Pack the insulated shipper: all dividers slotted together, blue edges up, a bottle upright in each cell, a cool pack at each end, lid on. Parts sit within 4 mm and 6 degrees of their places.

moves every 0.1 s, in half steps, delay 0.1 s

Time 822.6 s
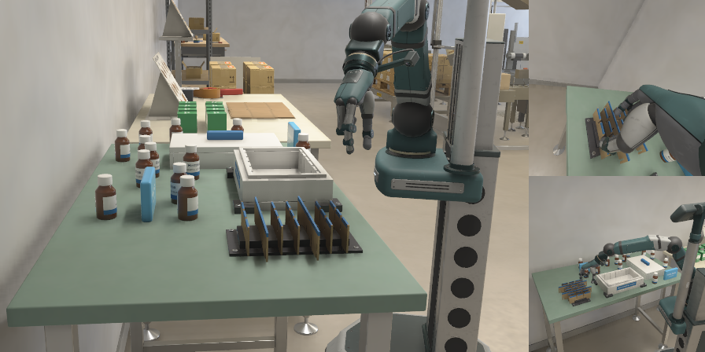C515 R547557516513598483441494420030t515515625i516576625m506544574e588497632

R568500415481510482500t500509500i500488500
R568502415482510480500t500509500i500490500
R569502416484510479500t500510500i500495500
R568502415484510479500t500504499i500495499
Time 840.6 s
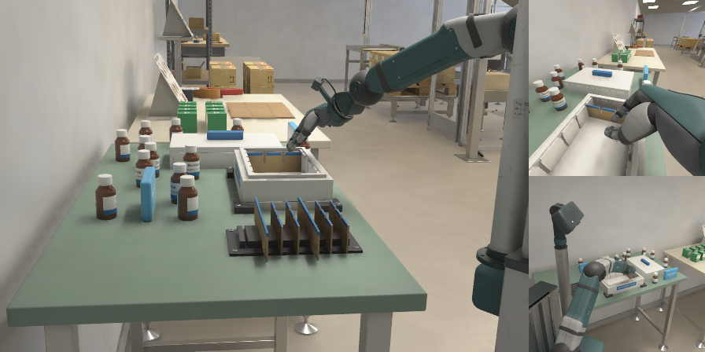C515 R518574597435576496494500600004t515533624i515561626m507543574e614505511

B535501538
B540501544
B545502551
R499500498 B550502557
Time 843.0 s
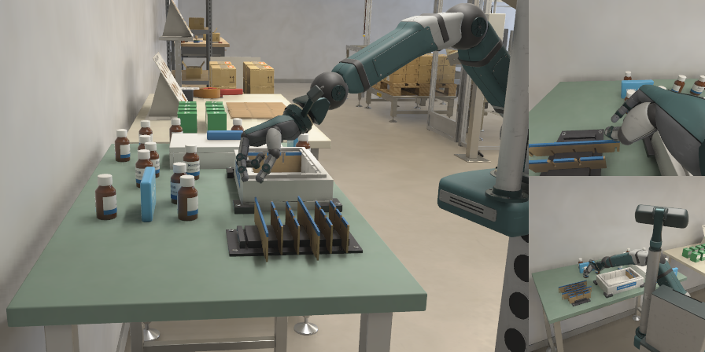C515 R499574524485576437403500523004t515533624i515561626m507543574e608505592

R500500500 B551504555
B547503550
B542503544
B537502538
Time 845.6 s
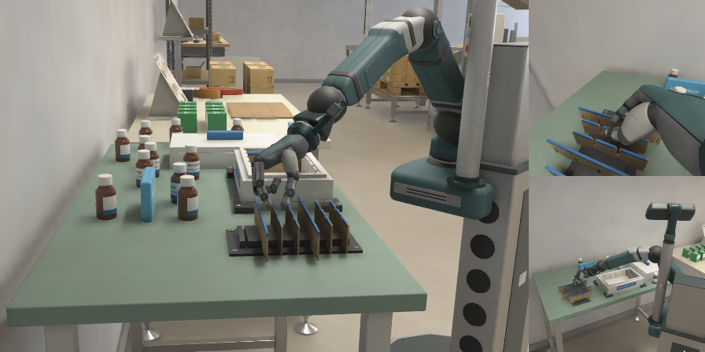C515 R510583506508577437401500488004t515533624i515561626m507543574e588508604

R500516500500500500500t500505500i501492499
R500506500t500505500i501494499
Rt500503500i501497500
Rt500503498i501496498
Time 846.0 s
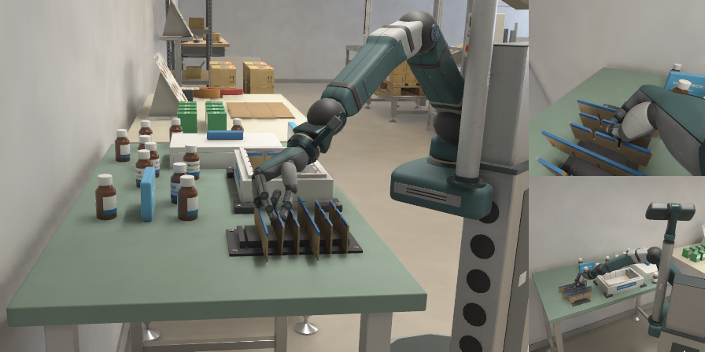C515 R510586506508577437401500488000t515538625i516554626m507543574e588509604

Rt500506497i501492497m500500497
hold
Ri500497499m500500497
R501498502m500500497
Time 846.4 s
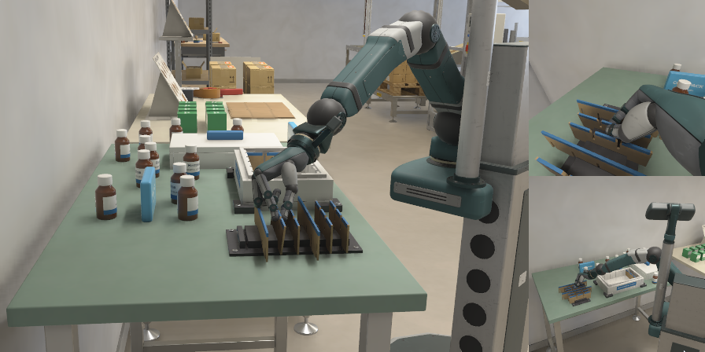C515 R510587506508577437401500488000t515537624i517550625m507543572e588509604

R500486500m500500497
R500468500
R502446499t501507498m500500497
R499430496
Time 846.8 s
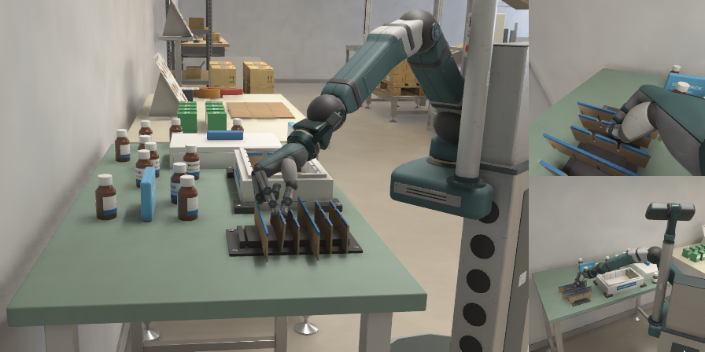C515 R509583506508577437401500488000t515537624i517550625m507543568e588508605

R496422483497500499500
R495424470493500500500m500501498
R494448461491500501500
R494474461493500500500
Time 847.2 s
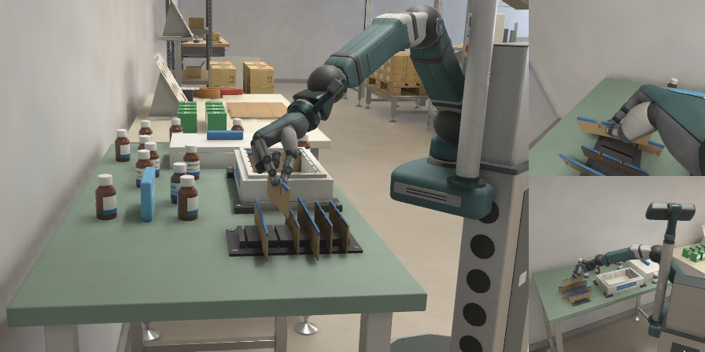C515 R509568503508576435401500488000t515537624i517550625m507543566e590506606

R495492474496500501500
hold
hold
hold
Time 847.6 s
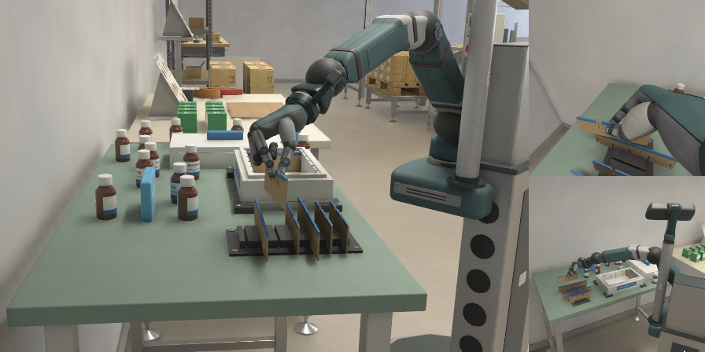C515 R508564497507573432401499488000t515537624i517550625m507544565e589509603

hold
B497500497
B492500491
B487500485
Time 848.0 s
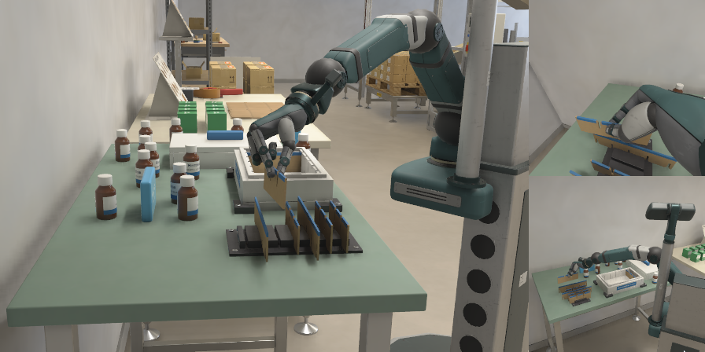C515 R507564498507573432401499489000t515537624i517550625m507544565e589508603

B481500480
R499500503 B476500474
B470501469
Rt502508498 B465501462
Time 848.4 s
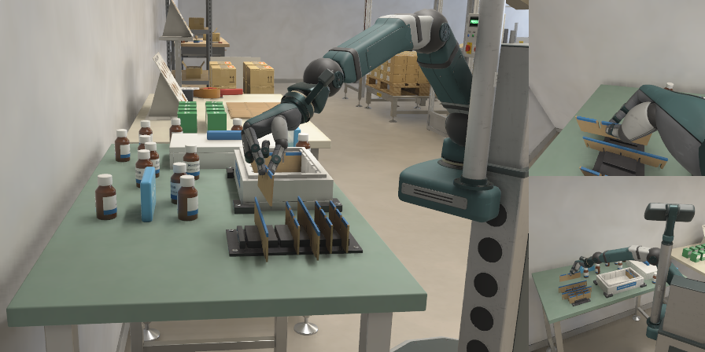C515 R503564502501573432400499497000t515537624i517551625m507544565e593508602

B460501457
R500500500 B456502451
B452502443
B448503439
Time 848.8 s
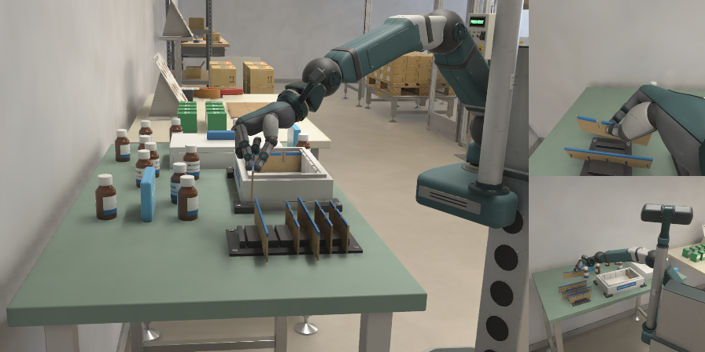C515 R496564512490573433401499513000t516538624i517551625m507544565e602508594

R500498500 B444503434
B441504430
R498500501 B438504426
B435504424
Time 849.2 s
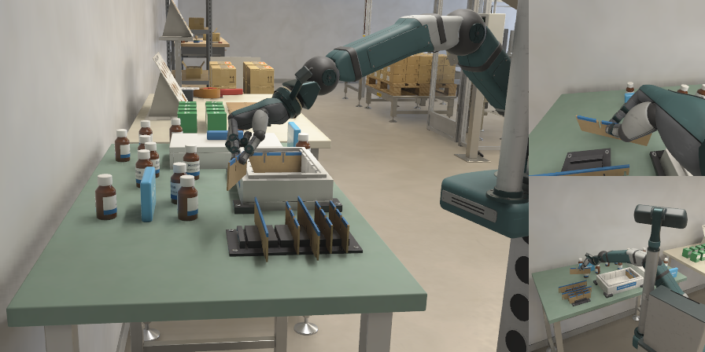C515 R491564524478573436405499531000t516538624i517551625m507544565e608508587

B432505421
B431505418
B429506417
R500500500 B428506416
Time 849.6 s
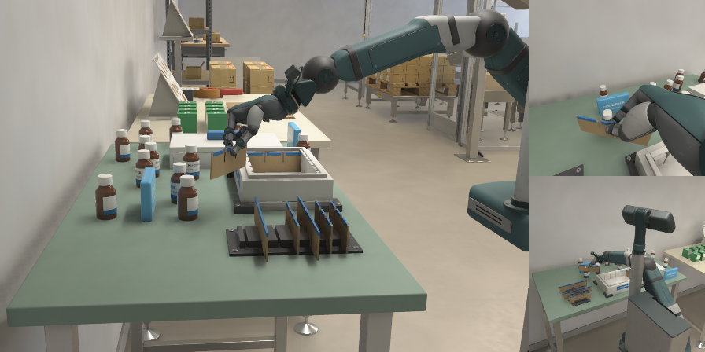C515 R486564543461573444417499556000t516538624i517551625m507544565e617508571

B428506416
B428506416
B428506417
B429506417
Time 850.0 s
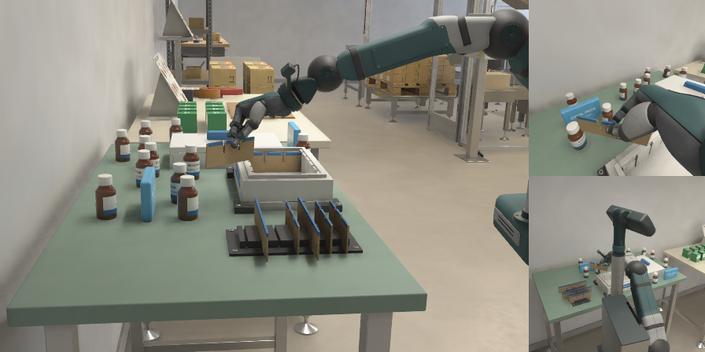C515 R487564559450573454431499573000t516538624i517551626m507544565e620508559

B430506418
B431506421
B434505425
B436505428
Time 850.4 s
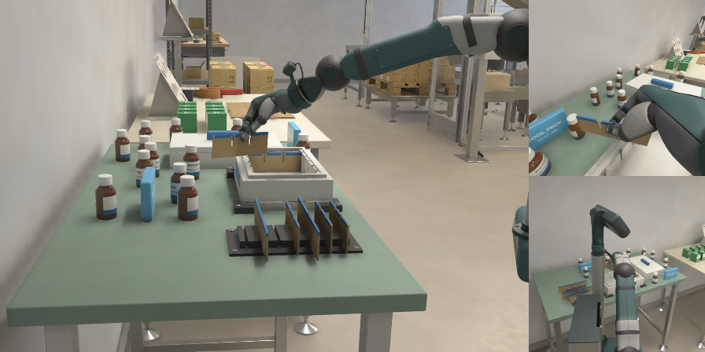C515 R493564579439573470454499589000t516538624i517551626m507544565e620508539

R501500502 B439505430
B442504434
B446504440
R500500500 B450503444
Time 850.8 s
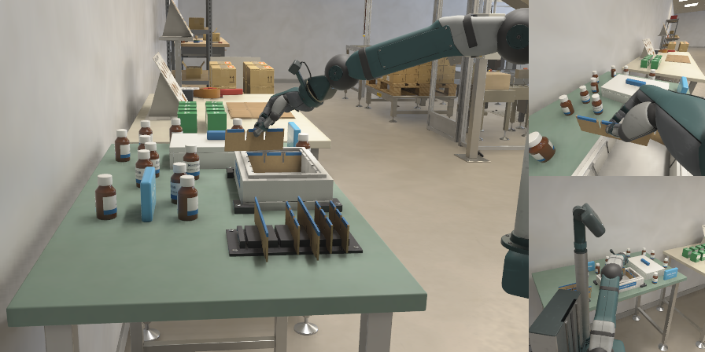C515 R499564590435573482472499596000t516538624i517551626m507544565e618508529

B453503449
B458502455
R500500500 B463502461
R500500500 B468501466
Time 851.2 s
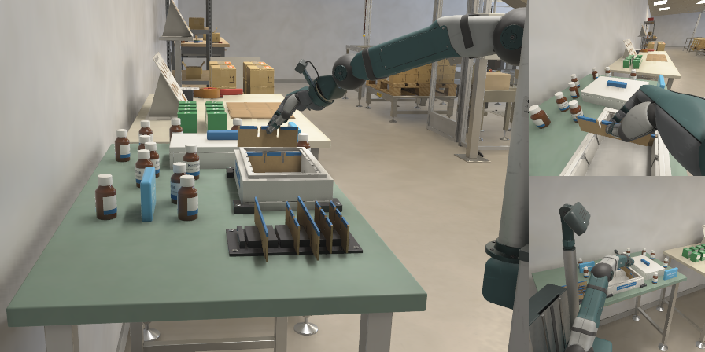C515 R507564599432573493488499599000t516538624i517551626m507544565e614508520

B473501472
B478501478
R500500500 B483501484
R499500498 B489500490
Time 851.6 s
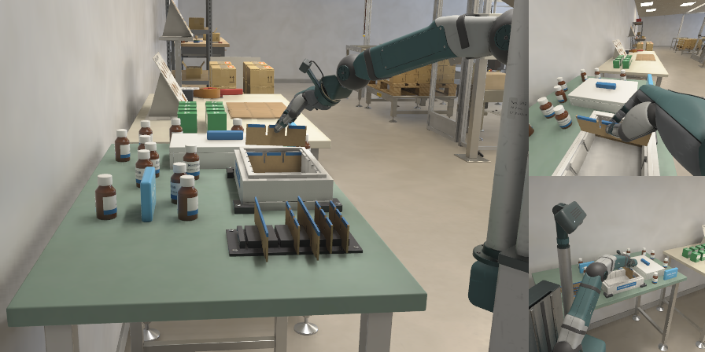C515 R511564604432573499497499600000t516538624i517551626m507544565e610508514

B495500496
hold
hold
hold
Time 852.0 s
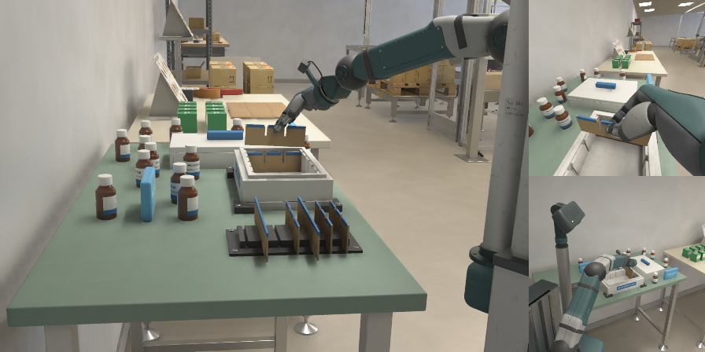C515 R511564603432573499497499600000t516538624i517551626m507544565e609508512

hold
hold
hold
hold
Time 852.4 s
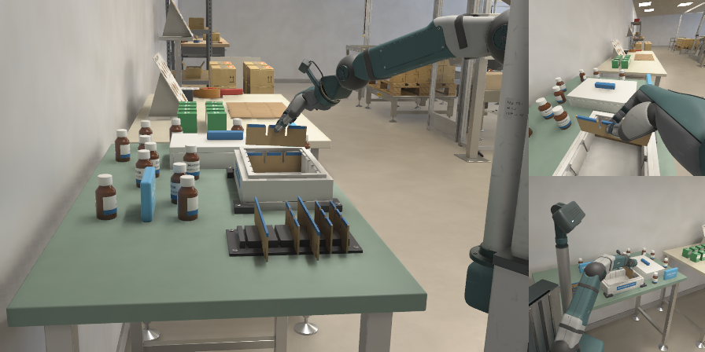C515 R511564603432573499497499600000t516538624i517551626m507544565e609508512

hold
hold
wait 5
R500508486498500501500
R500516474499500503500
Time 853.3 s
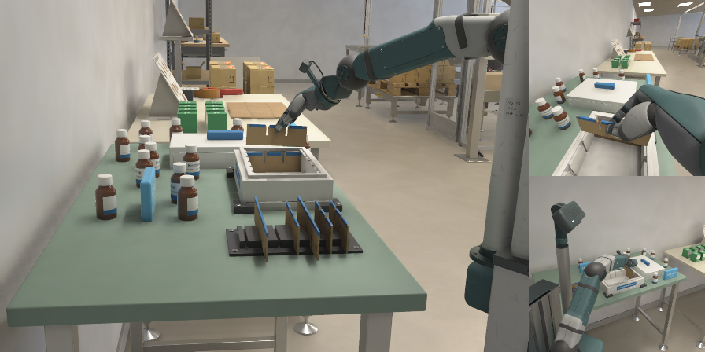C515 R511564604432573499498499600000t516538624i517551626m507544565e609508513

R501520480
R502520492
R504516499
R507510500
